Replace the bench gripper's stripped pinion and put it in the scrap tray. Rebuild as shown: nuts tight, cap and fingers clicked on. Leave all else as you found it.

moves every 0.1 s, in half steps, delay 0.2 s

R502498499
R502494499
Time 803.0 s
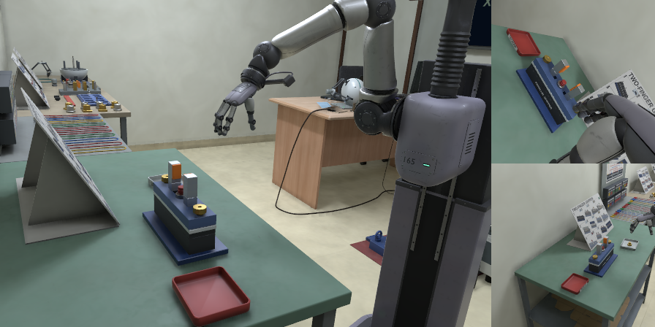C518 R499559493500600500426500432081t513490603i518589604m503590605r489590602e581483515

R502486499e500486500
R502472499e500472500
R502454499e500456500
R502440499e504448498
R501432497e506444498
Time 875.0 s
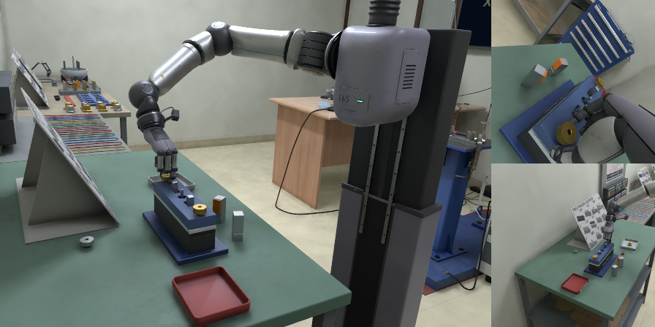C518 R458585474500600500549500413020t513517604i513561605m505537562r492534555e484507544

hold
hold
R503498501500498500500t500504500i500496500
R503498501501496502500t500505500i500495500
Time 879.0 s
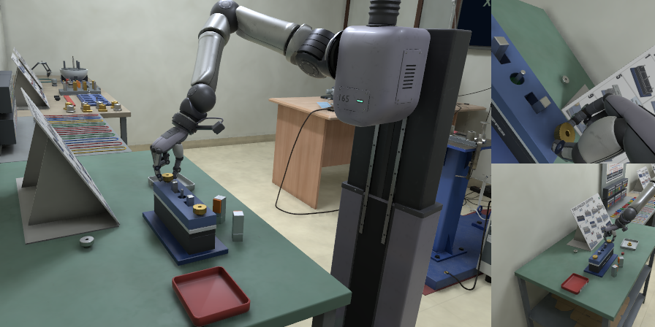C518 R458585474500600500420500440012t515523604i514556605m506538553r492536547e487492544

R502498499t500519494i502483494r499501500
R502496499i502482494
R502492499t500520494i502481494
R502490499
R502488499
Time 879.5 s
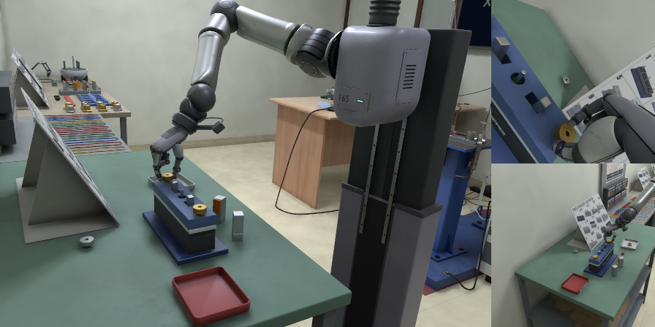C518 R458585474500600500420500440011t514523604i513556605m506538553r491536547e487492544

hold
hold
R502496499
hold
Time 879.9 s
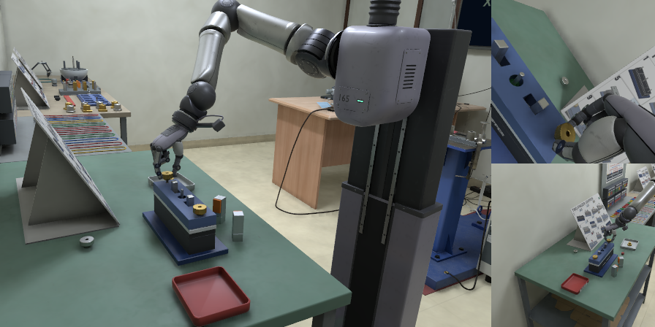C518 R458583474500600500420500440011t514524604i512556606m506538553r491536547e488491544

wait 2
R500484500t500518494
R498474505500504500500t500516495i503482494
R491476519500512500500
R483492536500522500500t500515495i503483494
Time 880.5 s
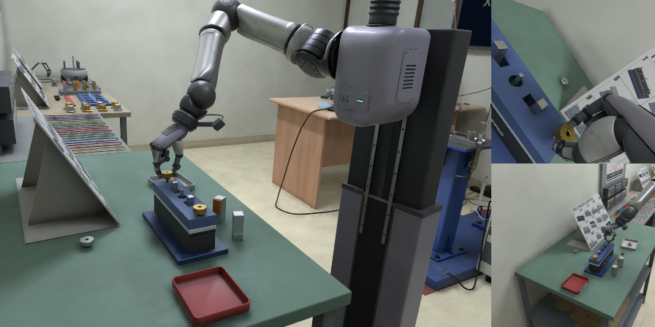C518 R458582474500600500420500440011t514523604i512556606m506538553r491536547e488489545

R472522556500532500500i503484495e508532538
R464552568500540500500t500514495
R464582570500540500500t500515496i502486496
R468600562500536500500
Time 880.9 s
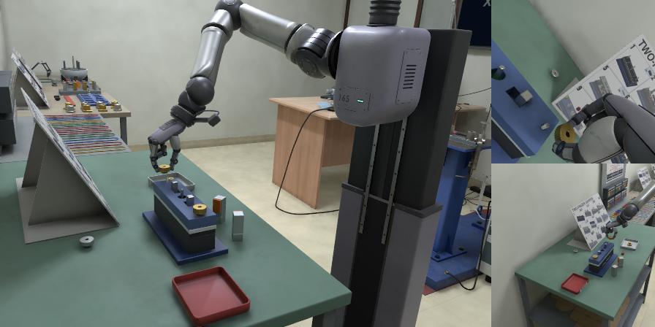C518 R454583481500600500412500453012t513523604i513556605m506538553r491536547e490492549

R478604544501526502500
R487596530501516502500
R494580516
R499562507500504500500
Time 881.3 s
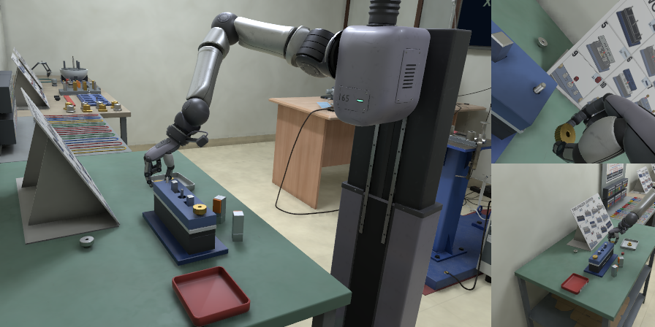C518 R449599489500600500405500468012t512523604i513556605m506538553r491536547e487502548

R501544502
R502528499
hold
R502506499t502514496
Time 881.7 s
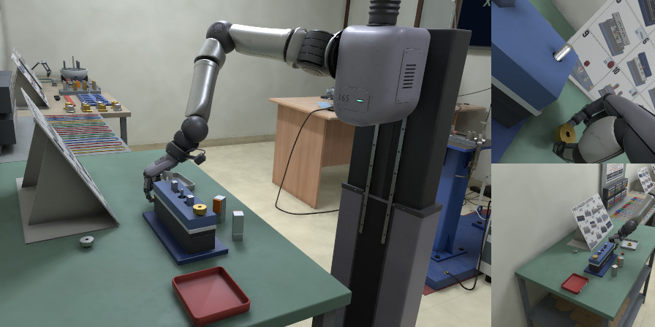C518 R449608490500600500405500469012t512523604i513556605m506538553r491536547e484506544

hold
hold
hold
Rt501507498i501493498
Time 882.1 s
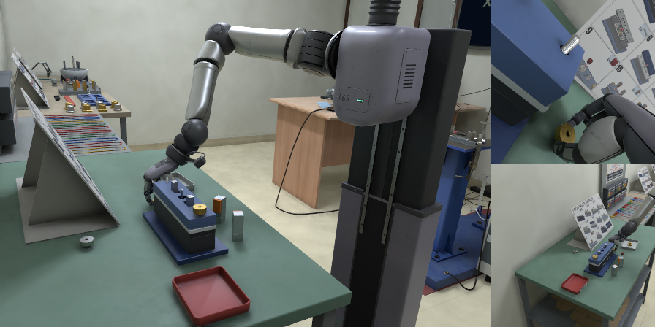C518 R449609490500600500405500469013t513522604i513557605m506538553r491536547e484507544

R502498499t499500500i500499500
Rt500498500i500501500
Rt500497500i500503500
R502498499t500497500i500504500
Rt500493500i500507500m500499502r500499502
Rt500494500i500505500m500500505r500499504
Rt500496500m500500505r500499504
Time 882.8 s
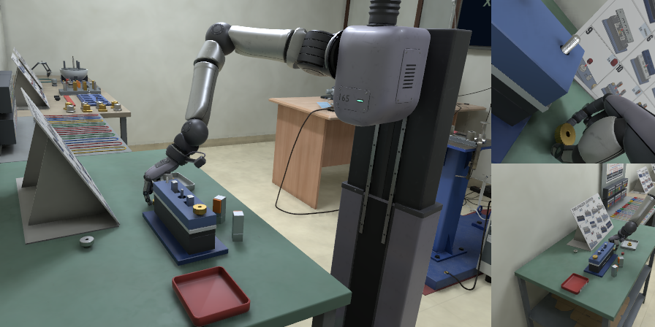C518 R449609490500600500405500469021t513516605i513563606m506537554r491536548e484507544

R502494499m500500505r501499504
R502470499m500500504r501499504e509490516
R503442497500504500500m500499504e517476530
R506406489500520500500r500499502
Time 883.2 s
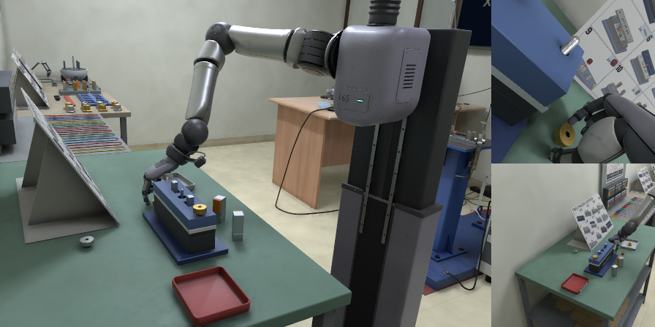C518 R449607490500600500405500469025t512514604i513564606m506537560r492534554e484506545

R513384479500544500500
R521376463500578500500r500500501
R529384451500608500500
R535404439502630499500
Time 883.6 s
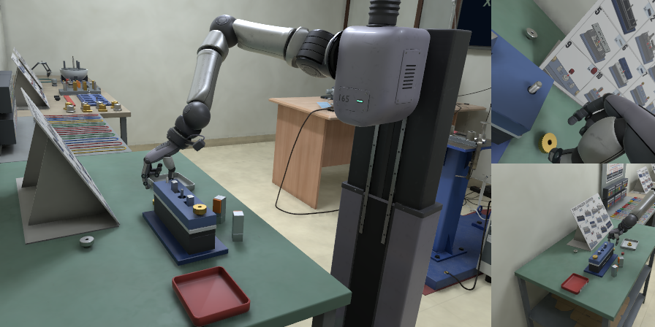C518 R450590487500600499400500495024t512514604i513564606m506536562r492534555e487499547

R542426434502640499500
R544444429502644499500
R546458428502646499500
R546468428502646499500
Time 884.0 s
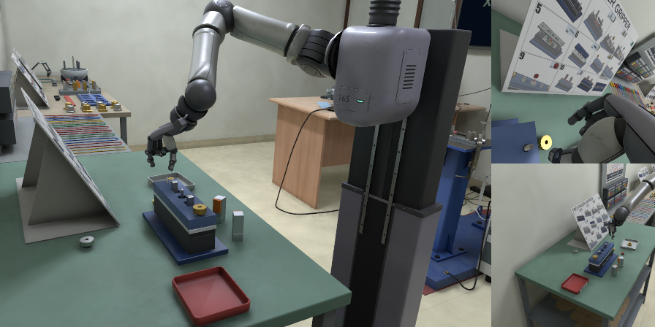C518 R454579479500600499417500556024t513514604i513564606m506536562r492534555e482491527

R546474428502646499500e494532383
R546482428502646499500
R544486429499646498500
R542492430499646498500
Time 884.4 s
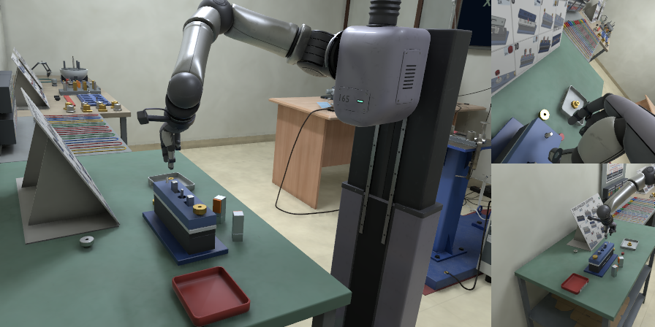C518 R461574468499600500482500598024t513514604i513564606m506536562r492534555e481495508

R542494430499646498500
R543496432499644498500
R541500433500644500500
R539502433500646500500
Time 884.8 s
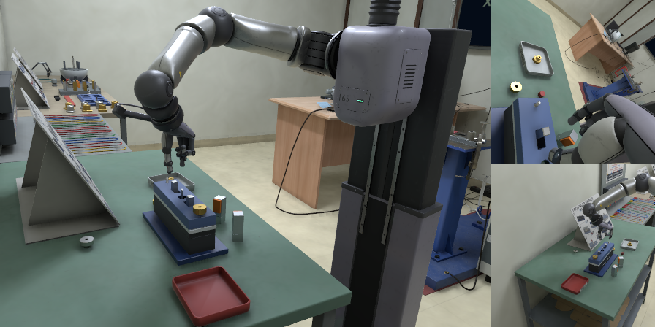C518 R467573457500600500557500582024t513514604i513564606m506536562r492534555e482501499

R539506433500646500500
R539508433499646498500
R539510433499646498500e489504566
R539514433499648498500e489504576
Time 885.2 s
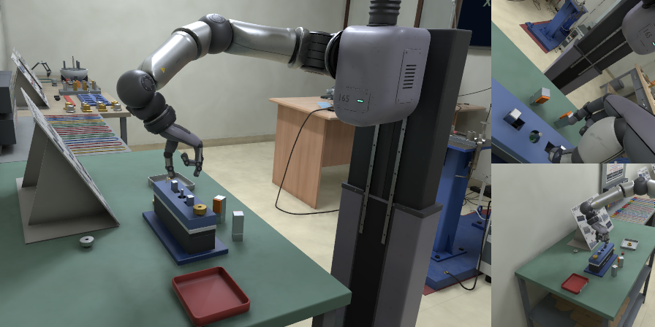C518 R473574447499600500598501518024t513514604i513564606m506536562r492534555e481504501

R540516435497646499500
R537520439497636499500
R534520447496618500500
R524516464497582499500
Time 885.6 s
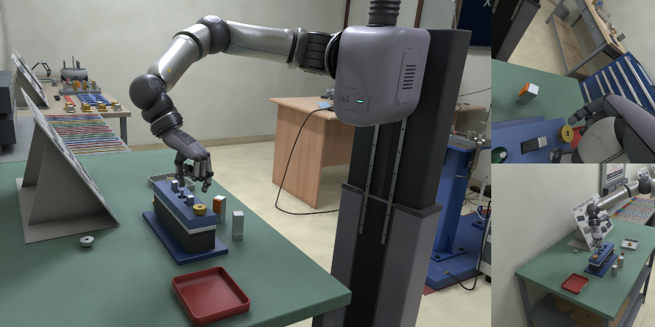C518 R479577437500600501582501443024t513514604i513564606m506536562r492534555e479504511

hold
R508504492
hold
hold
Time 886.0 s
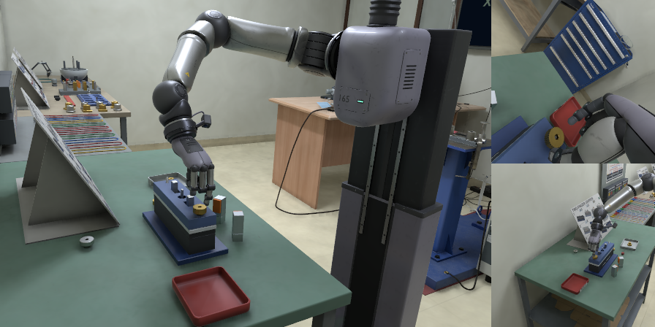C518 R481579432501600500557500418024t513514604i513564606m506536562r492534555e479501513

hold
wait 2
R502512499
R502524499
R502534499
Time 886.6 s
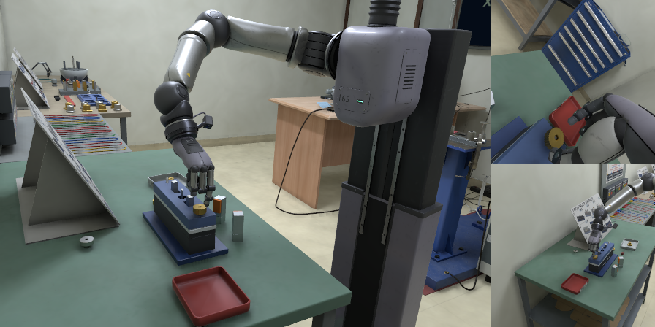C518 R481580432501600500557500418024t513514604i513564606m506536562r492534555e479501513

R502534499499500503500
R503524501
hold
hold
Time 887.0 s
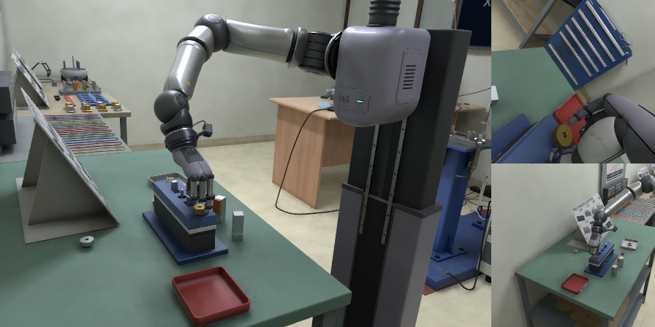C518 R481585432500600500557500418024t513514604i513564606m506536562r492534555e479504512

hold
R502500499
hold
Rt500504500i499495500
R502498499500498500500t500505500
R502498499500496500500t500505500i500494500
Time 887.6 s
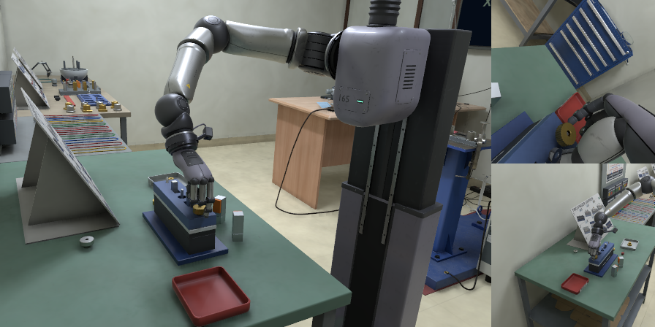C518 R481586432500600500557500418021t513515605i513562606m506536562r492534555e479504512

R502498499500494500500t500505500i500494500
R502498499500492500500t500504500i500493500
R502498499500492500500t500504500i500499500
R503498501500492500500t500504500
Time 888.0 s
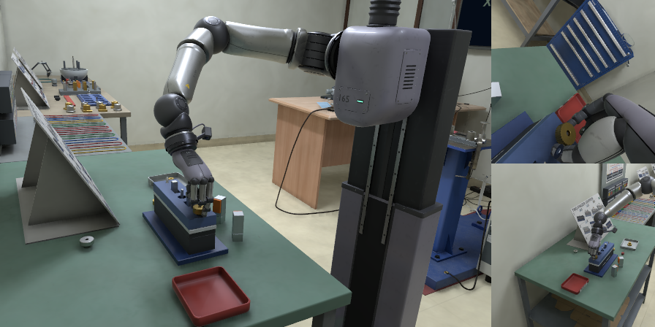C518 R481586432500600500560500420014t513521605i512558606m506536562r492534555e479505512

R501498502500492500500t500505500
R503498501500482500500t500503499i501491498
R502498499503448501500t500509497i502483496m500500498r500500498
R504500498501408502500t501514495i503477493m500500497
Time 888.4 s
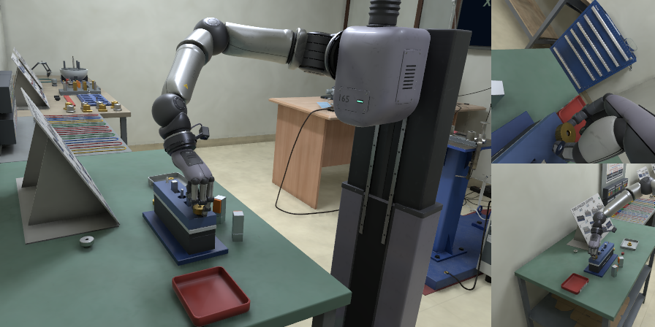C518 R481585433500600500564500423012t513523605i512559606m506536562r492534555e479506512

R502498499501378502500t501515495r500500497
R503498501500362500500m500500497
R503498501502358499500m500500497r500500498
R503498501502356499500r500500498
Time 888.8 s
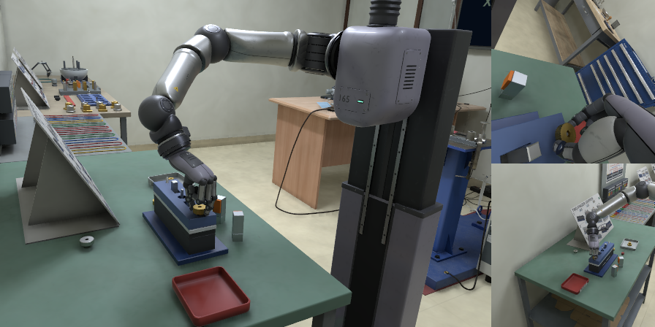C518 R481586432499600500597501477011t513524604i512557606m506536558r492534552e480511500

R503498501502354499500m500500497r500500498
R503498501502354499500
R503498501502354499500m500500497r500500498
R501498502503356501500
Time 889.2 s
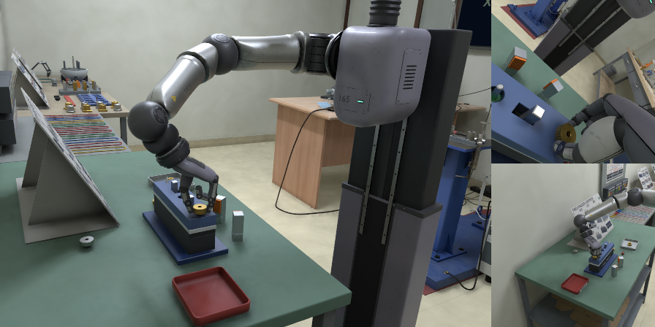C518 R481586432500600499590501544011t513523604i512556606m506536555r492534550e487515483

R501498502503356501500
R501498502501356502500i503482494m500501499r500501498
R501498502500356500500
R500498500500356500500
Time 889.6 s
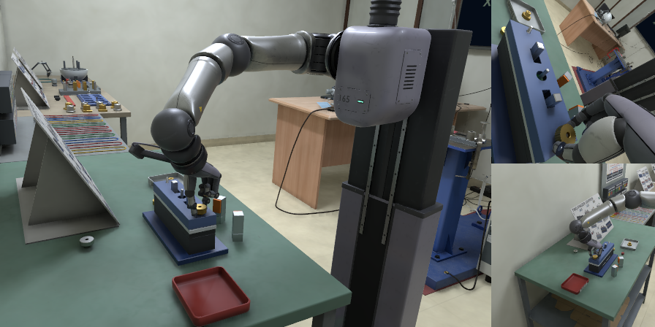C518 R481586432499600500523501597012t513522604i512555606m506537553r492535548e493513475

R500498500502354499500
R502498499503354501500r499501499
R503498501503354501500
R503498501500356500500
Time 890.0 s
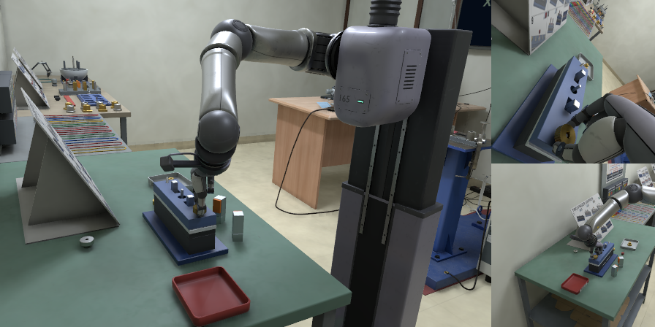C518 R481585432500600500456500590012t513522604i512555606m506537553r492535547e492505476

R503498501500356500500
R503498501500356500500
R503498501500356500500
R503498501502356499500
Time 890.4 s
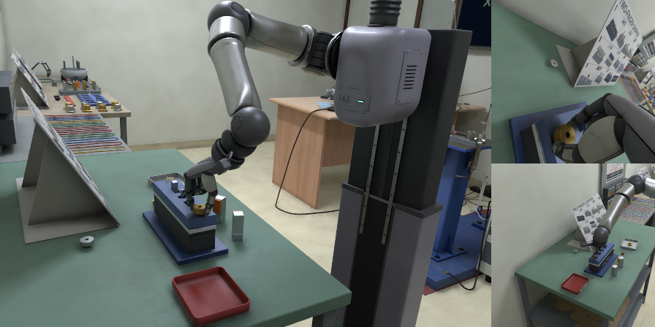C518 R481585432500600500403500523012t513521604i513554605m506537553r491536546e490496483

R503498501502356499500
R503500501500356500500
R503500501500356500500
R503498503500362500500t500518494
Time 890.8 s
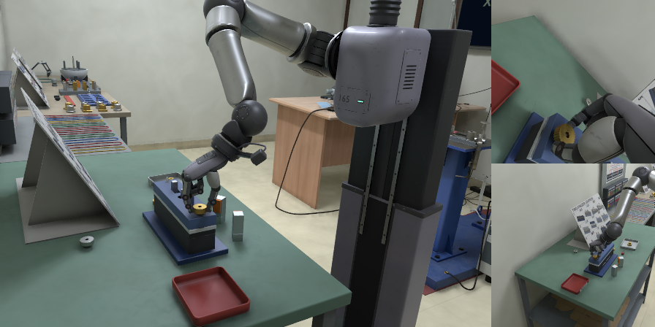C518 R481585432500600500410500456012t514522604i513555605m506537553r491536546e486489495

R503498503500398500500
hold
hold
Rt499515496
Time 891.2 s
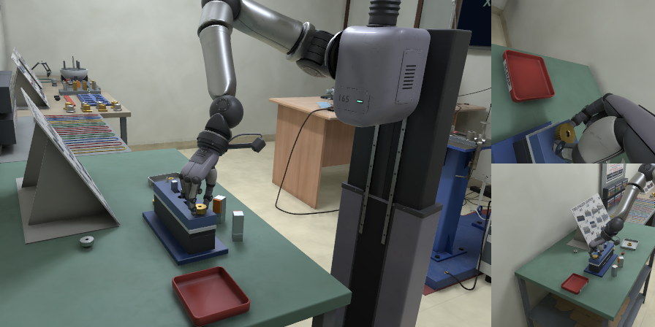C518 R481585432500600500452500412011t514523604i512556606m506537553r491536546e485486503

hold
hold
R501498502500504500500t500512497i503485496
R501498502500506500500t500504499i501495499
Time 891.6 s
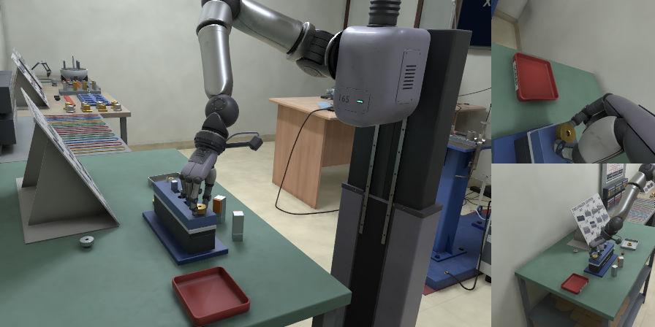C518 R481585432500600500455500411011t514523604i512556606m506537553r491536546e485486503

R500498500500512500500t500499500i500501500
R500498500500524500500t500497500i499501500
R499500498500558500500t500496500i500502500
R501500497499594498500t500495500i500503500e502516460
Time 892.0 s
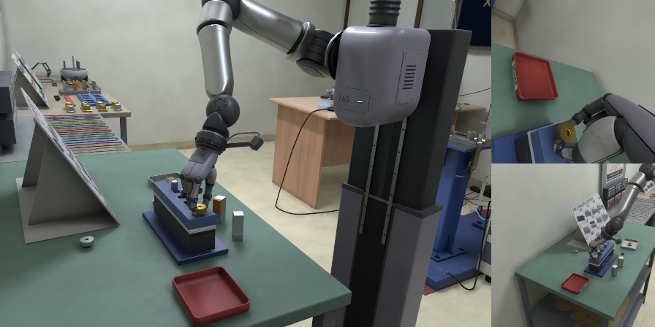C518 R481585433500600500451500413014t514522604i512559606m506537553r491536546e485486503

R501500497500622500500i500504499m500499504r500499504
R502498499500636500500t499498500i500502499m500500505r501498505
R503498501501642502500t499499500m500500505r501498506
R504498500501642502500i500499500m499500505r500499505
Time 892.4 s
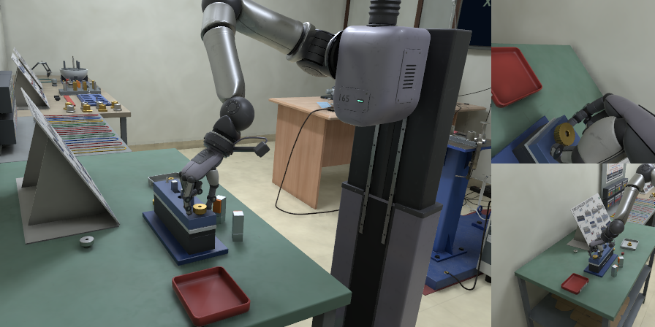C518 R481585432501600500408501461020t513518604i512562605m506537557r491534550e486488495

R504498500501642502500m499500505r500500504e522546423
R504498500501642502500
R504500500500642500500
R504500500500642500500
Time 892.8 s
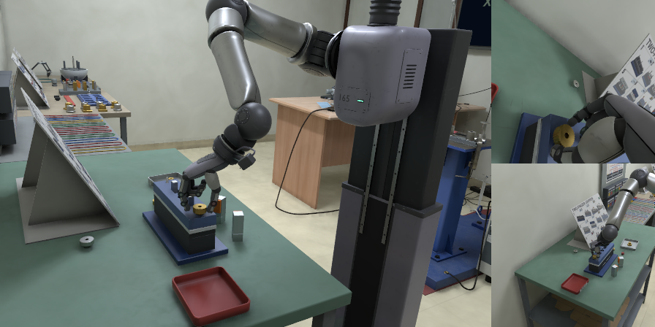C518 R481585432500600500404500527020t513517604i512562605m505537562r492534555e490494483

R504500500500642500500
R504498500500642500500
R504498500500640500500
R504498500500640500500
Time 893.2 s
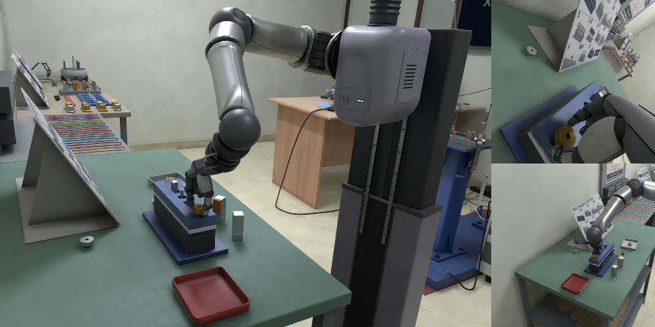C518 R481585432499600499459500591020t513517604i512562605m505537562r492534555e492503476

R503498501499640498500
R503498501499642498500
R503498501499642498500
R503500501502642499500
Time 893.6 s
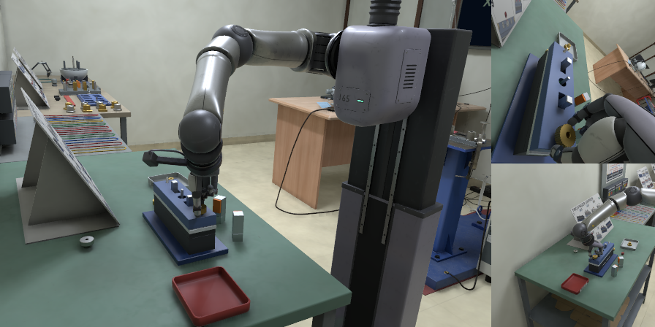C518 R481585432500600499534501594020t513517604i512562605m505537562r492534555e493511474

R501498502502640499500
R501500502502640499500
R500498500500642500500
R502498499500642500500
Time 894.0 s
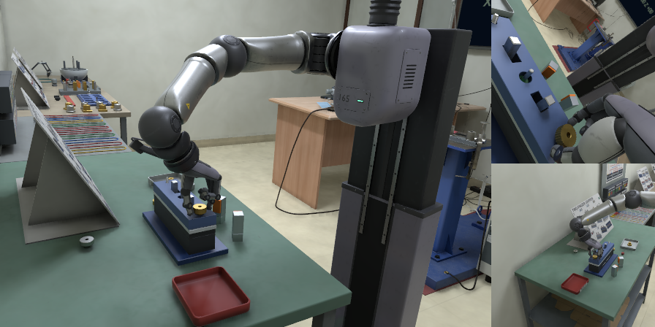C518 R481586432499600500589501545020t513517604i512562605m505537562r492534555e489515481

R502496499499642498500
R503496501497642499500
R503496501497642499500
R504496500497636499500
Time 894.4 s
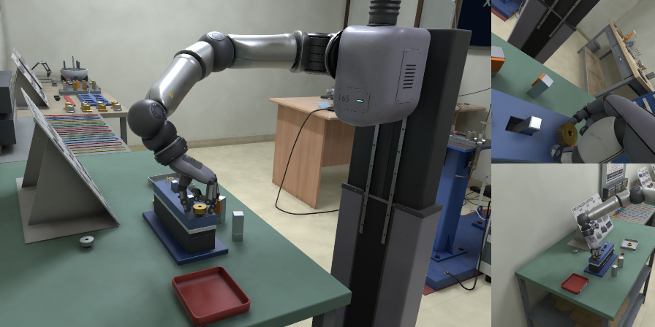C518 R481586432499600501595501470020t513517604i512562605m505537562r492534555e481513497

R506494499497600499500
R506496499497558499500
hold
hold
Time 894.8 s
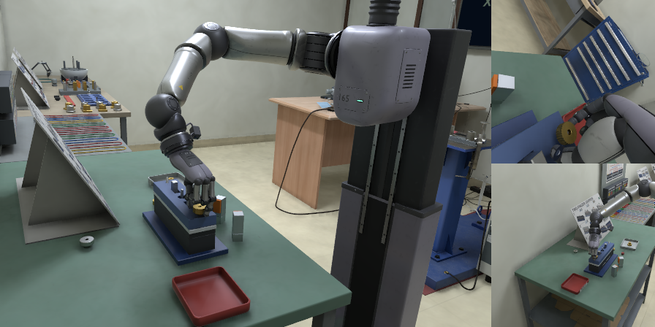C518 R481585433500600500568500426020t513517604i512562605m505537562r492534555e479507511

hold
hold
R502498499500498500500t500503500i500495500
R502498499500496500500t500504500
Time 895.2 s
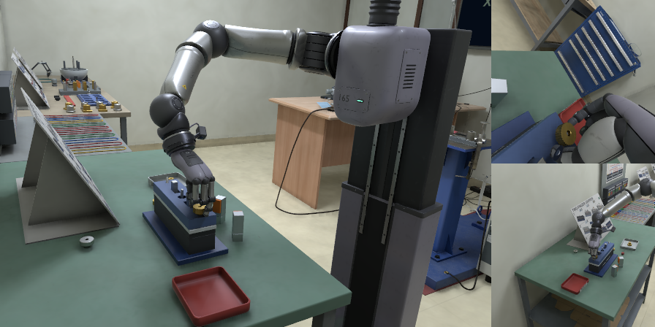C518 R481585433500600500566500425020t513517604i512562605m505537562r492534555e479507512

R502498499500494500500i500494500
R502498499500492500500t500503501i500499500
R502498499500492500500t500503501
R503498501500492500500t499504500
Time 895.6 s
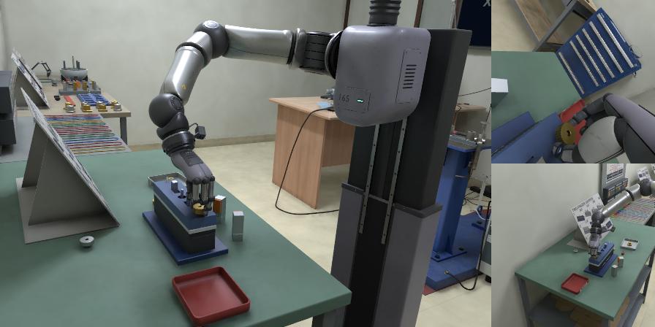C518 R481585432500600500569500427014t513521605i512559606m505537562r492534555e479508511

R502498499500490500500t499505500
R504498498500480500500t500504499i501495499
R504498498501444502500t501509497i502488497m500500499r500500499
R504500498501404502500t501515495i502482495m500500497r500500497
